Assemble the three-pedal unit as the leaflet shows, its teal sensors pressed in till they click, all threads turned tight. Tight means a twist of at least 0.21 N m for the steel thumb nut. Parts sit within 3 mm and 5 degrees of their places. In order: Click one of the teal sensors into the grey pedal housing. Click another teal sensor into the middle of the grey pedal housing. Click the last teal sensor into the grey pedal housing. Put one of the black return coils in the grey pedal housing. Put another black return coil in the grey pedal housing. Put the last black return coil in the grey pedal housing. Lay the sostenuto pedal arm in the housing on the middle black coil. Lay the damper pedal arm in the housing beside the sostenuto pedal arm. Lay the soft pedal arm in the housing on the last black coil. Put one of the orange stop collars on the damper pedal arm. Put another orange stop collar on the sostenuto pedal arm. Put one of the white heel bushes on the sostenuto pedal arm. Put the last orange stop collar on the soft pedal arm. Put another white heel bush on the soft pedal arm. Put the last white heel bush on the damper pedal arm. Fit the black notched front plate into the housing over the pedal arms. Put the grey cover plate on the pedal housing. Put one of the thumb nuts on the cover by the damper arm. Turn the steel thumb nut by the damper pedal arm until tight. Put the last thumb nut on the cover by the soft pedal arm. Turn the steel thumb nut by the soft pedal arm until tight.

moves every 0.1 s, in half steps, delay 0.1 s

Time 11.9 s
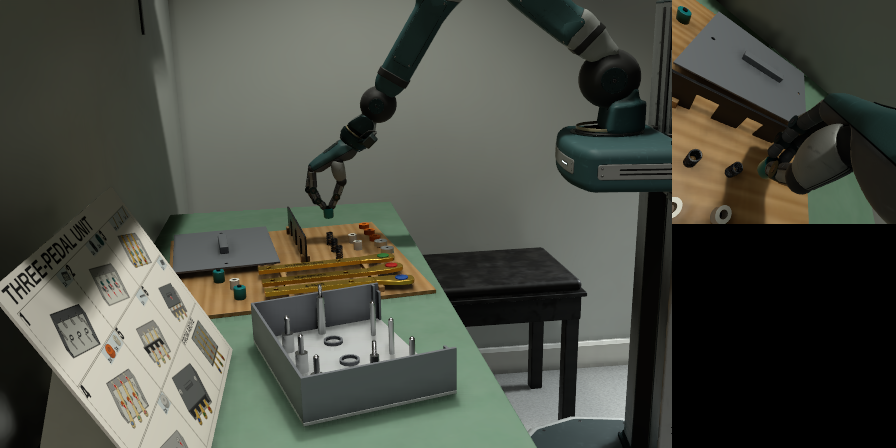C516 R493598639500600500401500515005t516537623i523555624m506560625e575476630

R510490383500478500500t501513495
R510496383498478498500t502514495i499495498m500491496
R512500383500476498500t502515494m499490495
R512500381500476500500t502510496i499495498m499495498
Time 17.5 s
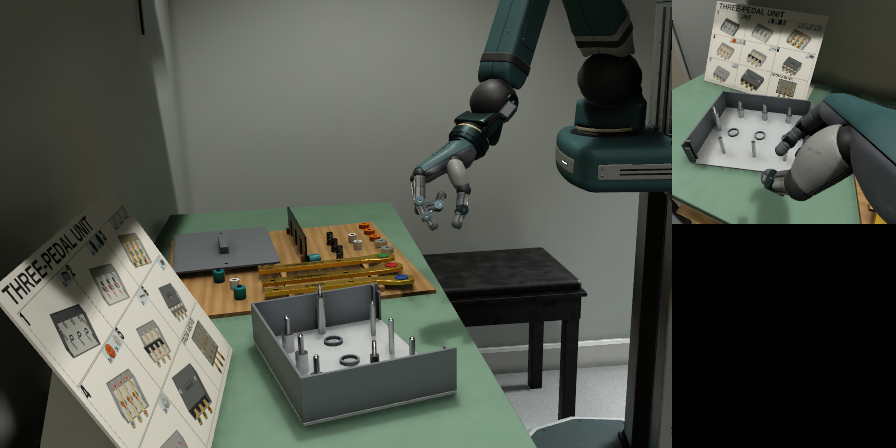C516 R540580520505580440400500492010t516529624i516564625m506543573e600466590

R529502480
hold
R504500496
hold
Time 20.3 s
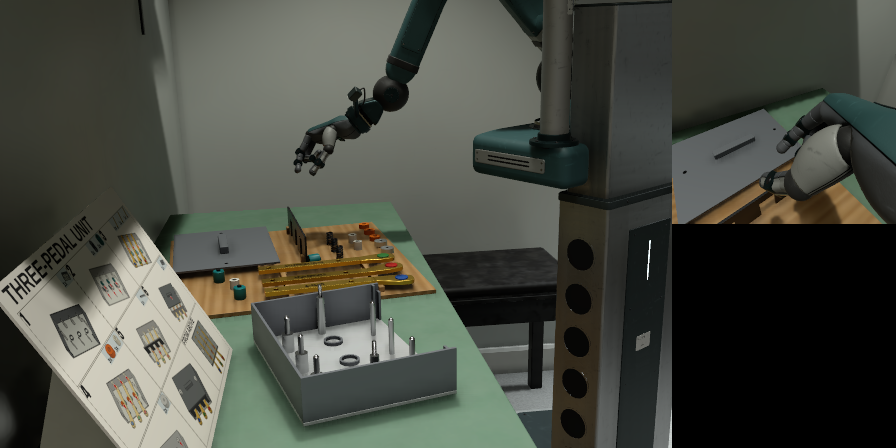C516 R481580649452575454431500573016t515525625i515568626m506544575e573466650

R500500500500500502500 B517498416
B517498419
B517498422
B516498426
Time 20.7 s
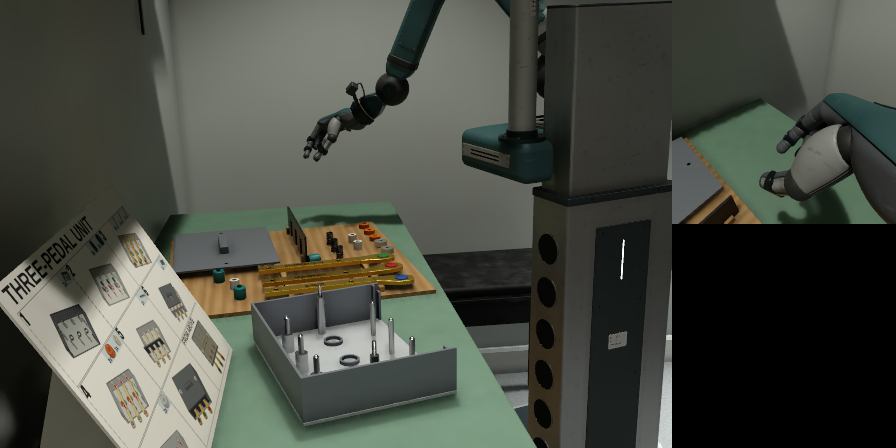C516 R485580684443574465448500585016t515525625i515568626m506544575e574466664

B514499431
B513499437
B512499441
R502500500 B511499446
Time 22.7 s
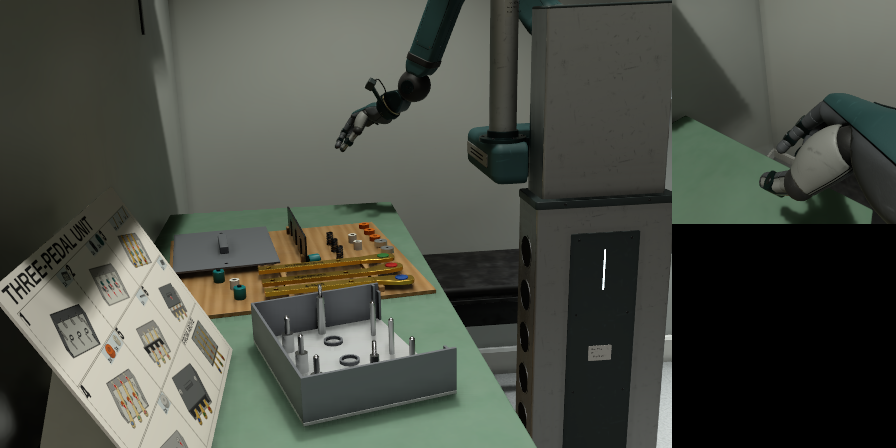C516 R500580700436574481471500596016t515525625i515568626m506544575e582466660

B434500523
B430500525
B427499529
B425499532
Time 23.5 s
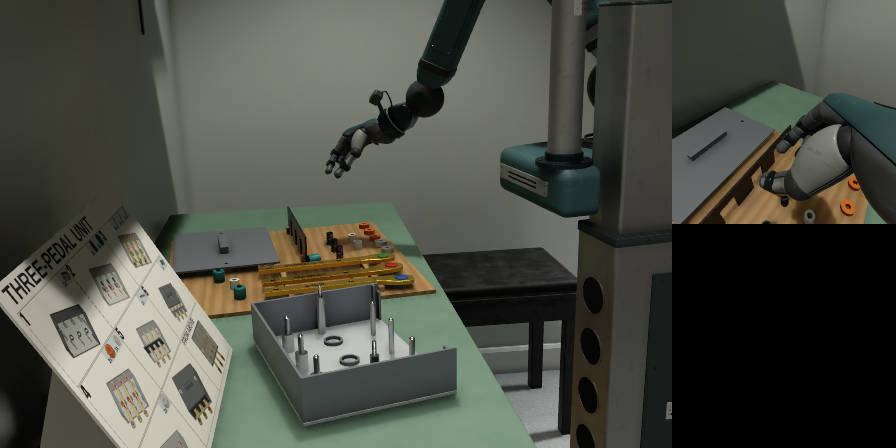C516 R497580625440574471457500590016t515525625i515568626m506544575e584466603

B428499533
B432499532
B436499531
B440499529
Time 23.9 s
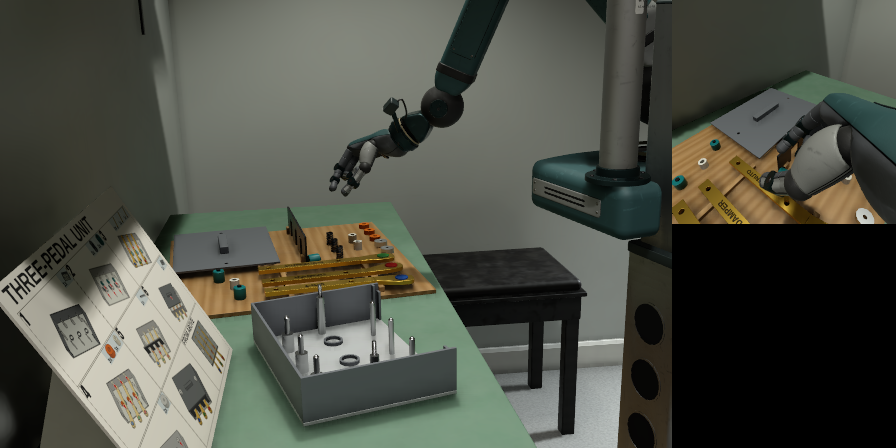C516 R500579585442574466449500586016t515525625i515568626m506544575e588466570

B445499526
B452499522
B459499519
B465500515
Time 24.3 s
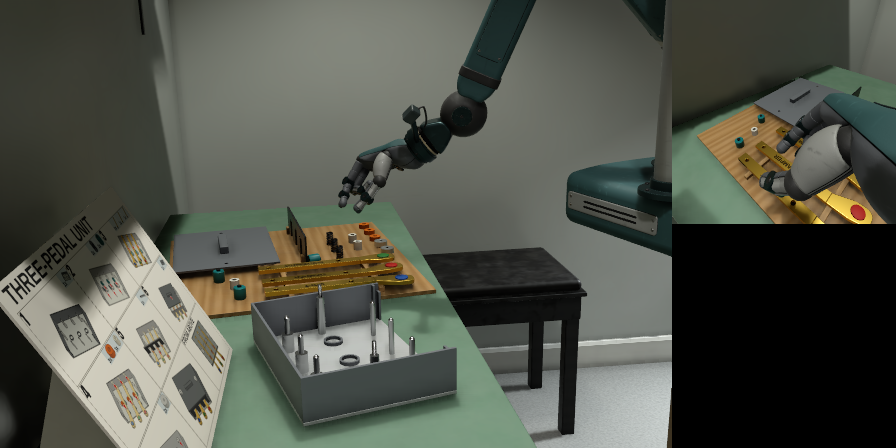C516 R505579555445574462443500582016t515525625i515568626m506544575e594466545

R500500502 B472500512
B480500509
B489500507
hold
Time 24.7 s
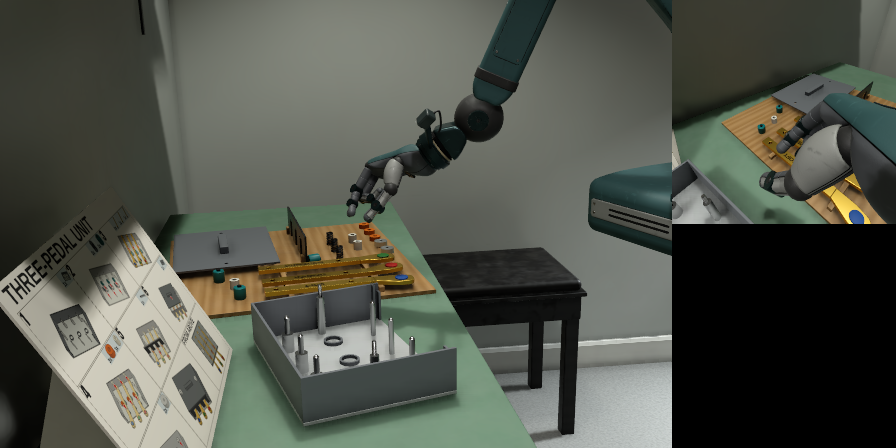C516 R508579540446574460440500580016t515525625i515568626m506544575e598466531

hold
hold
hold
R499508522500506500500
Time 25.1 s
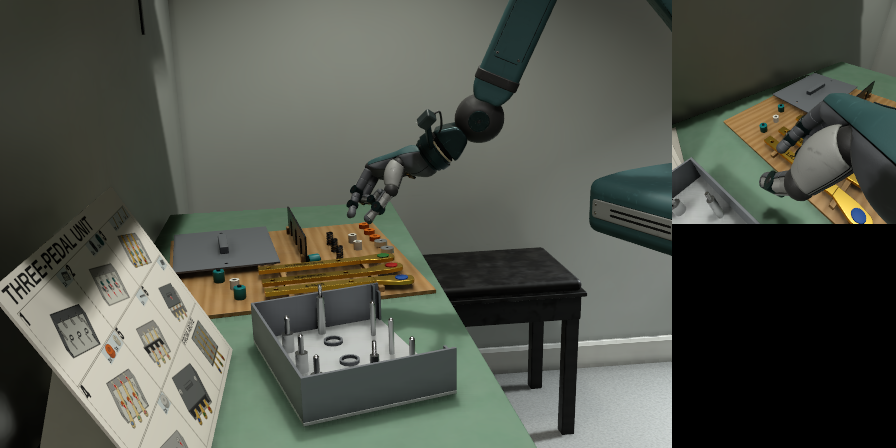C516 R508579540446574460440500580016t515525625i515568626m506544575e598466531

R499520550498512498500
R499532578498516498500
R498538592498520498500
R499540602496522498500
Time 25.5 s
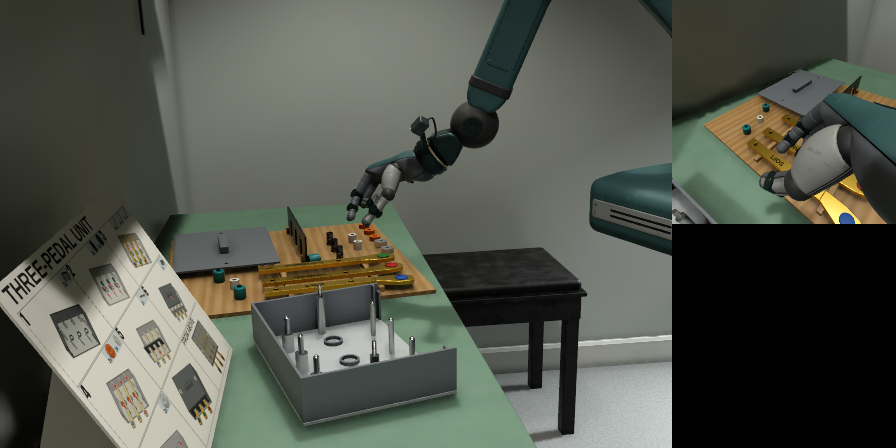C516 R507584551444574464447501585016t515525625i515568626m506544575e595469534

R499540606496522498500
R501542610498522498500
R501542610498522498500
R501542610496522498500
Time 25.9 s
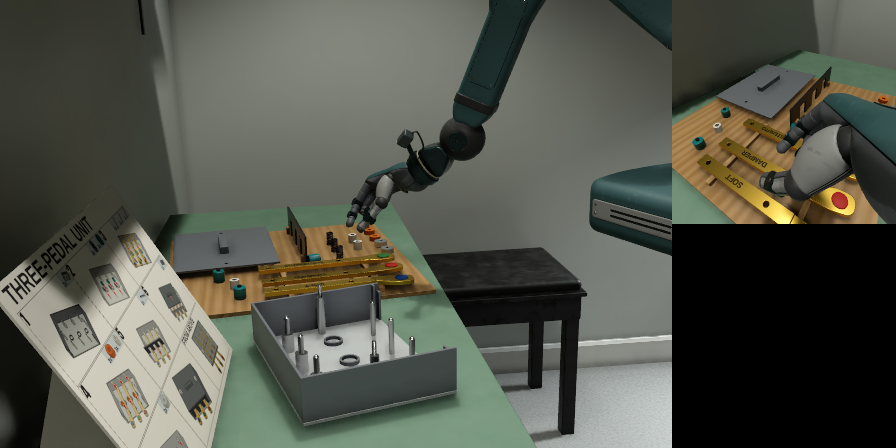C516 R506593572440574471461505592016t515525625i515568626m506544575e590475544

R499540608496520498500
R501540606498520498500
R501538602498518500500
R504532584498514500500
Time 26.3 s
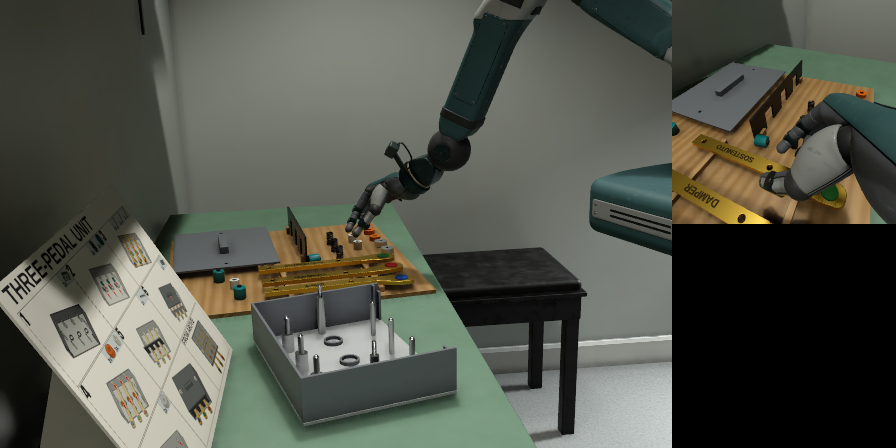C516 R505601593437574477474508596016t515525625i515568626m506544575e586484555

R502522562498510500500
R504512536500506500500
hold
R502500504
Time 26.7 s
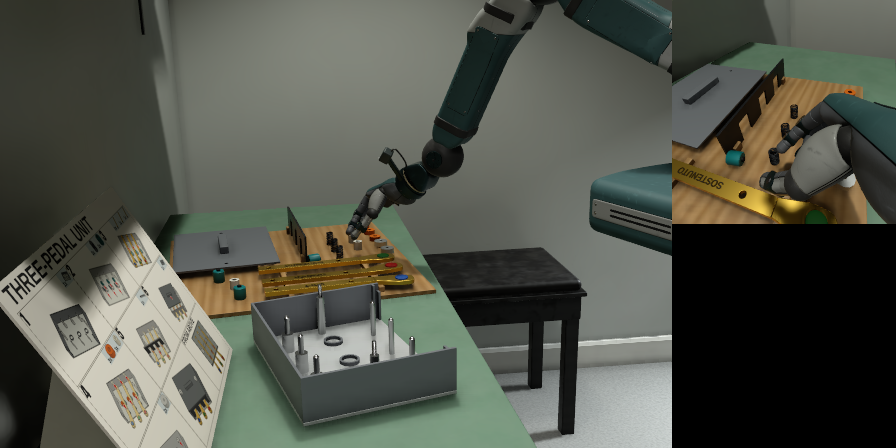C516 R505605604436574480480509598016t515525625i515568626m506544575e585490561

hold
R496500500
R476510500500498500500
R450520499500496500500
R428532501500494500500
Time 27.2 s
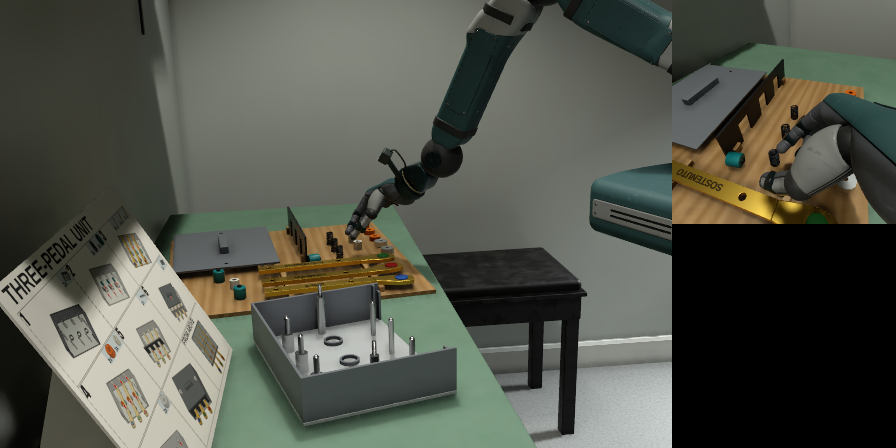C516 R502606604436574480479509597016t515525625i515568626m506544575e582494561

R422540501500492500500
R438546502
R462544500
R484530501
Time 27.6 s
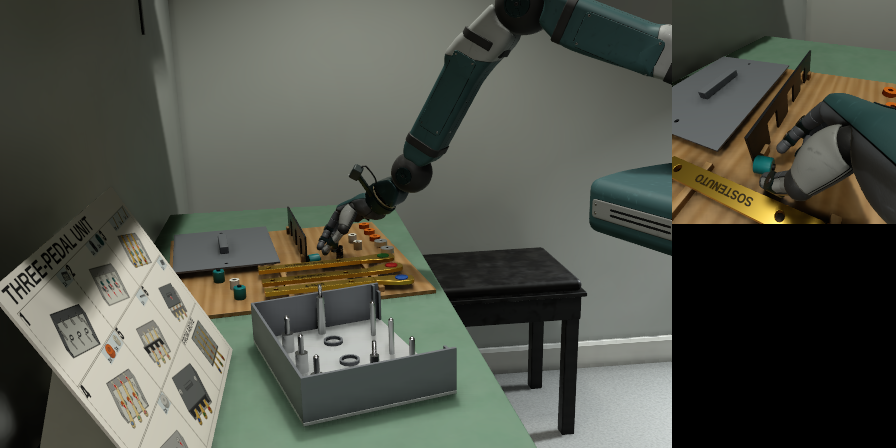C516 R489614604437574477475509596016t515525625i515568626m506544575e577503562

hold
R500500500500500500500
R502498500t500508500i500494500
hold
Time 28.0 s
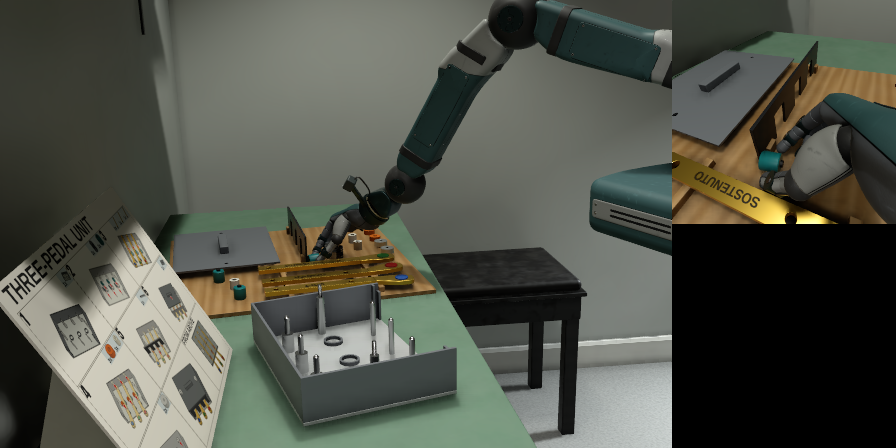C516 R487617604437574476475509596016t515525625i515568626m506544575e575507562

Ri500494500
Rt500502499i500498499
Rt500506498i501493498m500500499
Rt501512496i502489496m500500497
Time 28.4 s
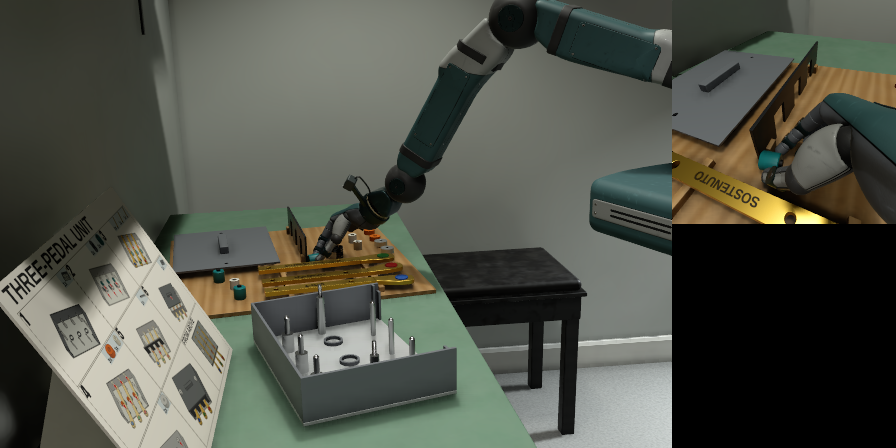C516 R487617604437574476475509596009t515530625i515564626m506544574e575507562

Rt501515496i502486496
Rt501514496i502487496m500500497
Rm500500497
Rm500500497
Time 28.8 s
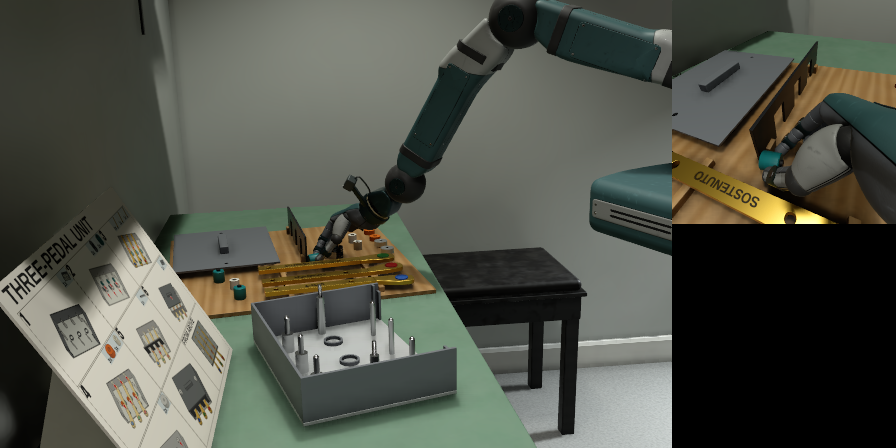C516 R487617604437574476475509596007t515532624i516563625m506544570e575507562

Rm500500497
R500496500
R504480502m500500497
R508458503
R508434501m500500497
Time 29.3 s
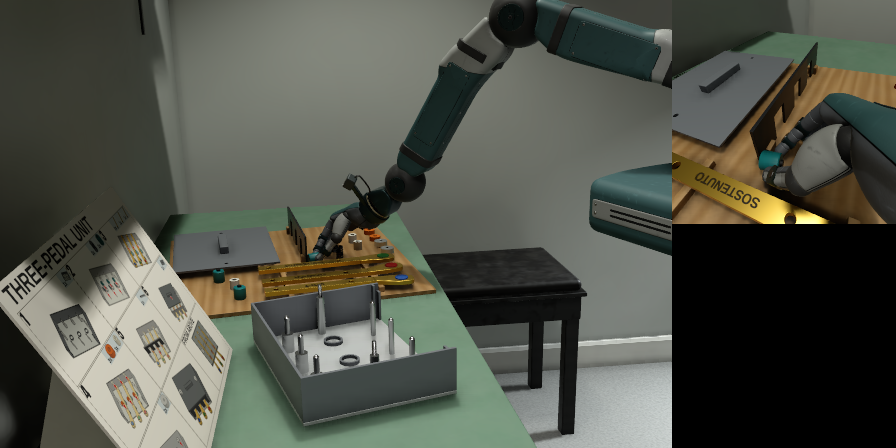C516 R487616604437574476475509596007t515532624i516563625m506544567e575506562

R502418498502498498500
R487410491503490490500m500500497
R475414484507482482500
R466436478508476475500
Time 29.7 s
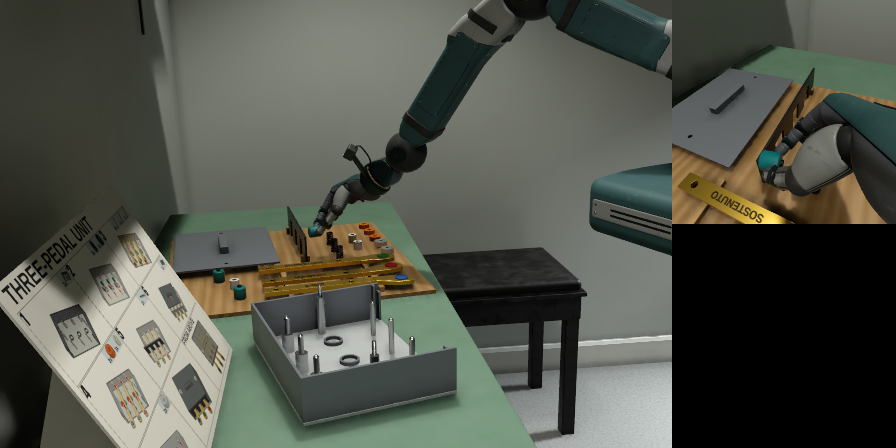C516 R487598603441577476471508595007t515532624i516563625m506544564e581492558

R464462476510472475500
R464482476512470475500
R464492476513470477500
R466500476513468479500
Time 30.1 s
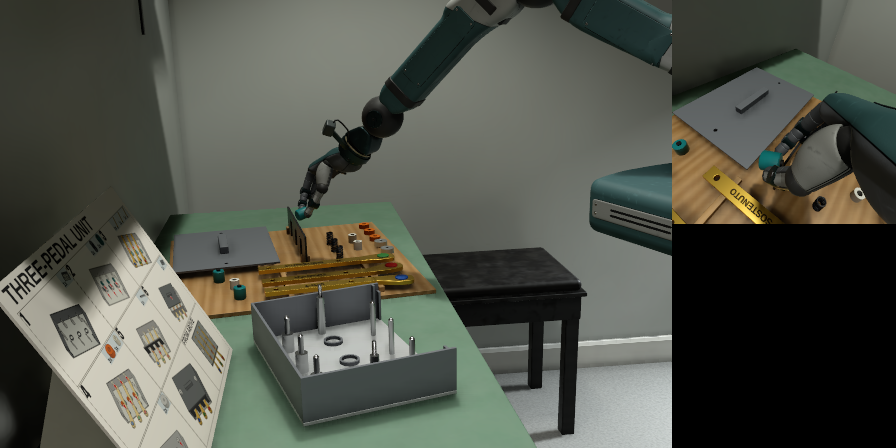C516 R481592598461588473454507589007t515532624i516563625m506544563e579493555

R468504476515468481500
R470506478515468483500
R470506478515468483500
R470506478515468485500
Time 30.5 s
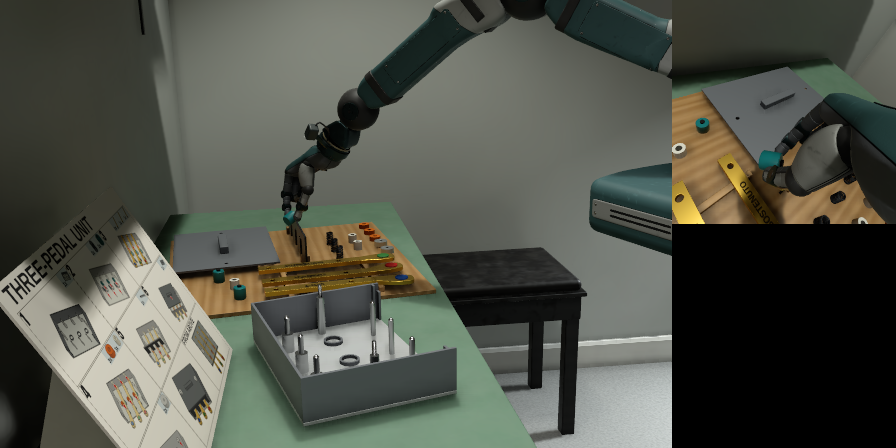C516 R476593594477594475438506579007t515532624i516563625m506544563e576496554

R470506478515468487500
R472508478515468489500
R475506480517466489500
R475508480517466489500
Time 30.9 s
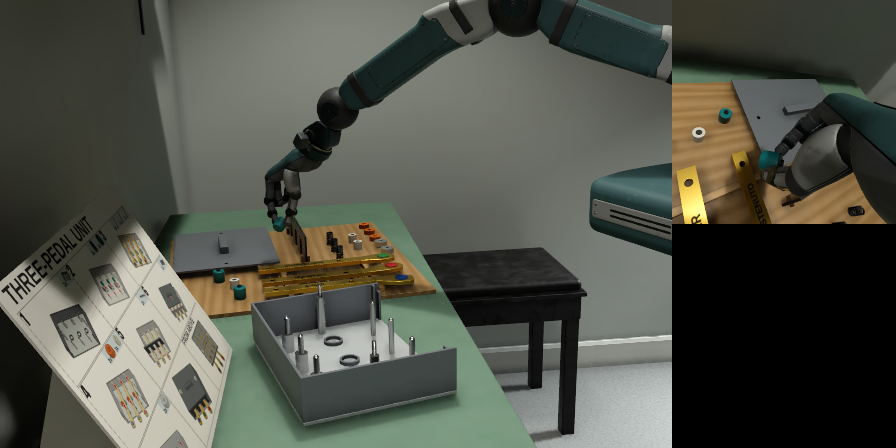C516 R471594590492598482423506563007t515532624i516563625m506544563e572503553

R474506478517466491500
R476508477518466493500
R477506479518466493500
R477506479518466495500
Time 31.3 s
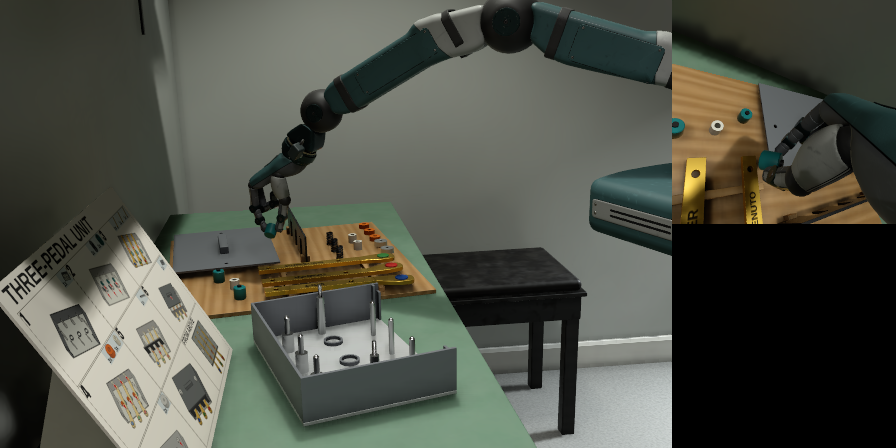C516 R466596587502600493410505543007t515532624i516563625m506544563e569509551

R476508477518466495500
R476508477520466497500
R476508477520466499500
R476508477520466499500
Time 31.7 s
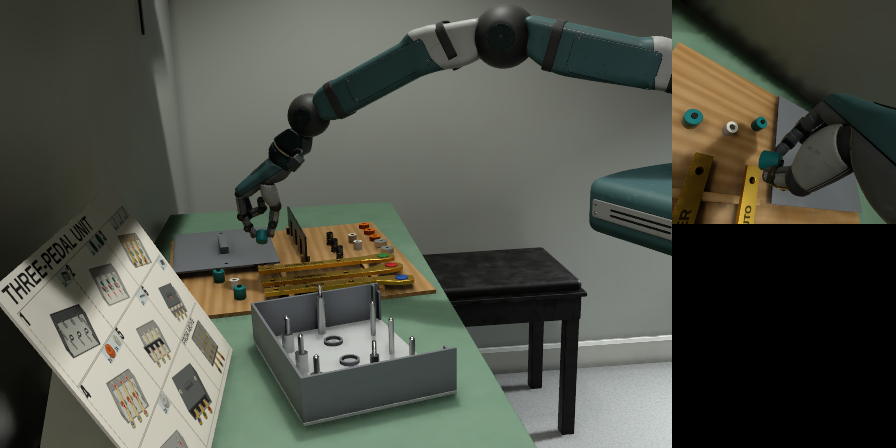C516 R461598583506599510402504518007t515532624i516563625m506544563e565515548

R476508477520468499500
R476508477522468501500
R476510475522468503500
R476508475522468505500
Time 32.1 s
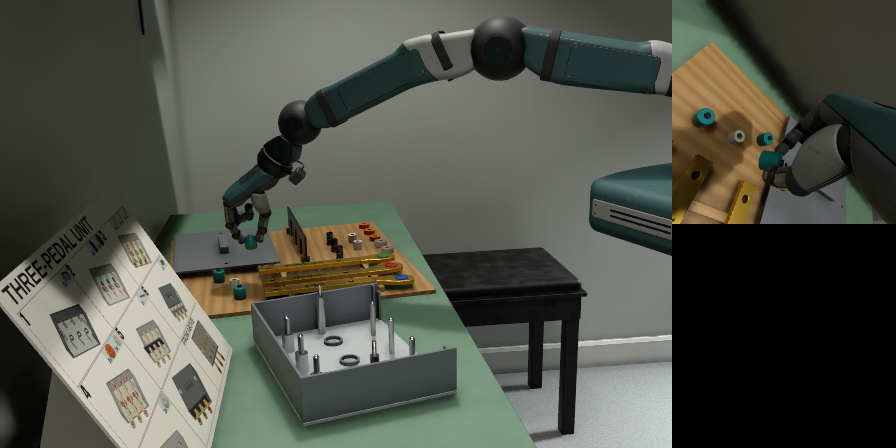C516 R456599579502597526400503495007t515532624i516563625m506544563e563519545

R476510475522468505500
R474510474524470506500
R474512472525470508500
R474512472525472510500
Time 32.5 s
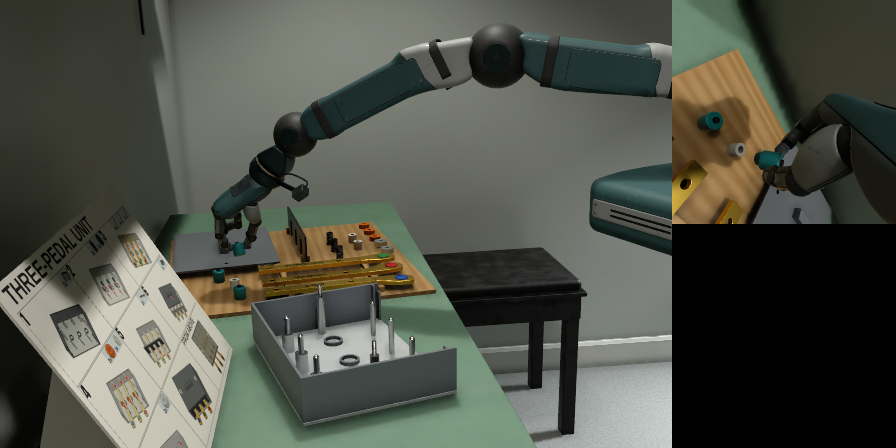C516 R450601574491591541403502474007t515532624i516563625m506544563e562521542

R472512472525472512500
R472512472527474512500
R472514470527474514500t502513496m500501500
R470516470525476516500
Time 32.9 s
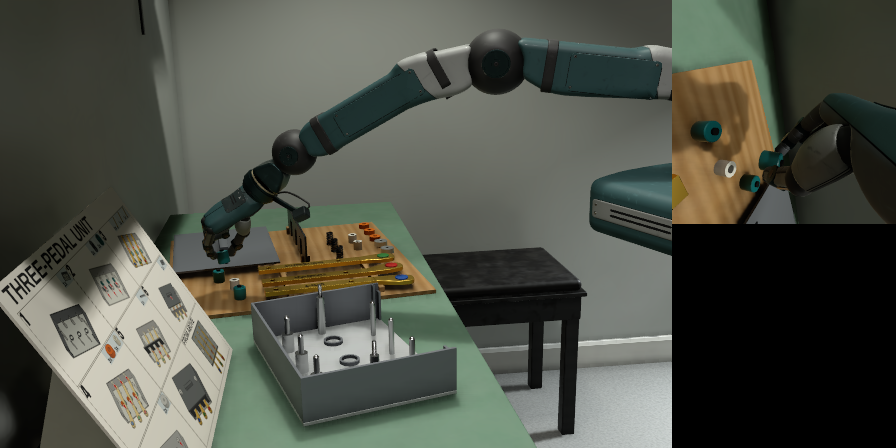C516 R445603570477582552409501458007t515532624i516563625m506544563e561523540

R470520472525478516500
R476532477519484513500
R485540483513490511500
R493530490
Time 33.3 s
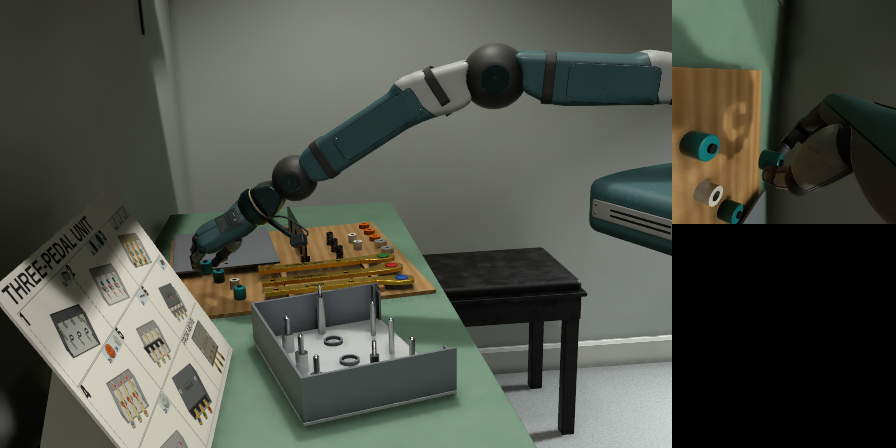C516 R438607565461570560416501445007t516532624i516563625m506545563e560529537

R498512496502498502500
hold
hold
R500510500498502504500
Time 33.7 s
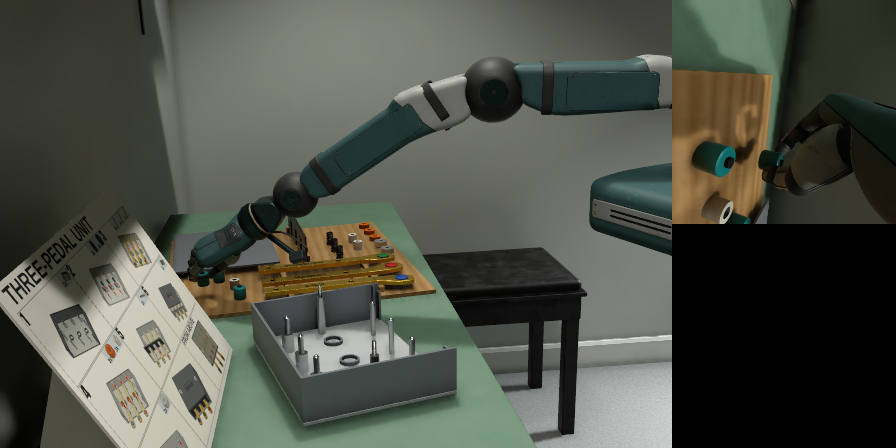C516 R437611563458567561418500443007t516532624i516563625m506545563e559533536

R500520502496504506500
R500528502494504506500
R500524502494504506500t501510497i501490497
R502516500t500503499i500497499
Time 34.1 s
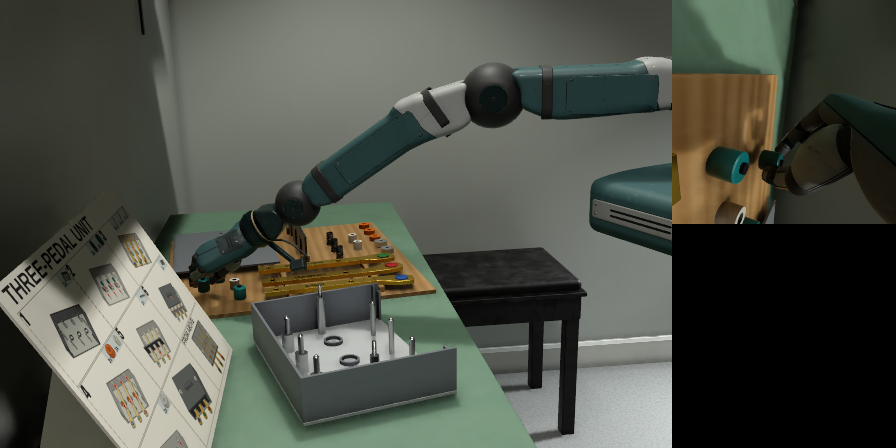C516 R437614564457567560417496445007t516532624i516563625m506545563e559535537

R502506500498502502500t500499500i500501500
R500500500t500497500i500503500
Rt500495500i500505500
Rt500492500i500507500m500498503
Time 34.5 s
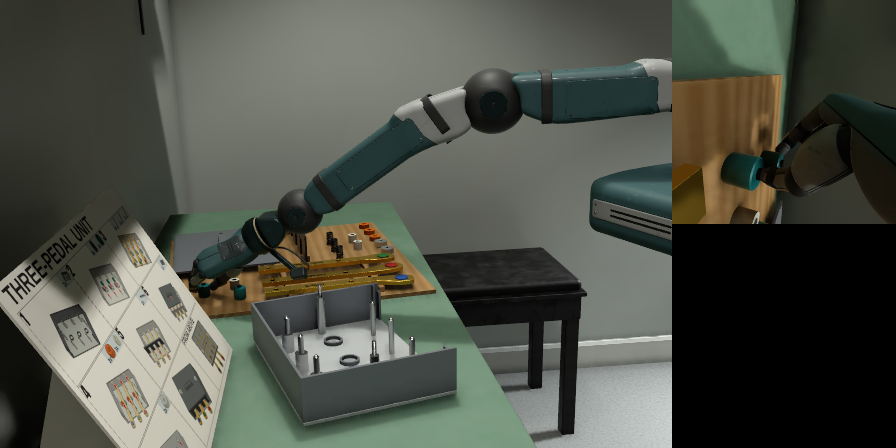C516 R437616564456567560416493446011t516529624i515566625m506545563e559537537

Rt500494500i500504500m500498507
Rt500497500m500498508
Rm500500506
hold
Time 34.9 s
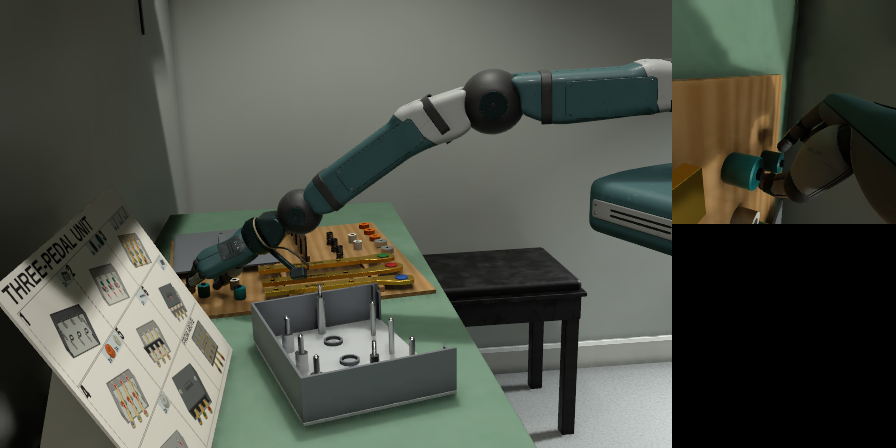C516 R437616564457567560416493446019t516523624i515571625m506543569e559537537

Rm500500502
Rm500500502
hold
R500496500m500501502
R500478500
R500458500
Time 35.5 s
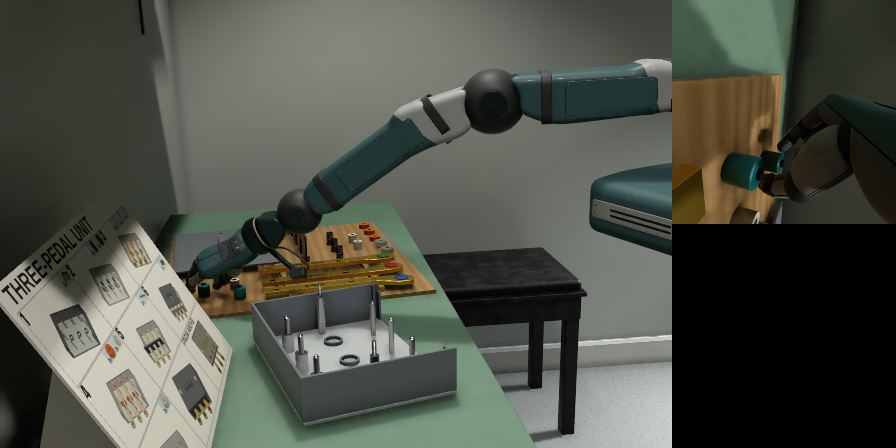C516 R437616564457567560416493446019t516523624i515571625m506543574e559536537

R500448500
R502456500
R500474500500500500500
hold
